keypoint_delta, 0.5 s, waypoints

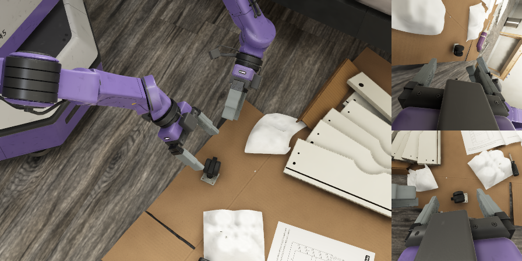R 51 1223 666, 66 71 -25, -36 0 -93, 94. L 120 1237 771, -29 56 -78, -21 -83 -52, 94. Camera 1342, 2 86 50, 100 -2 0

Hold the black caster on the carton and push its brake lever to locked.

R478461508501501500500500500 L502493506499497499499504505
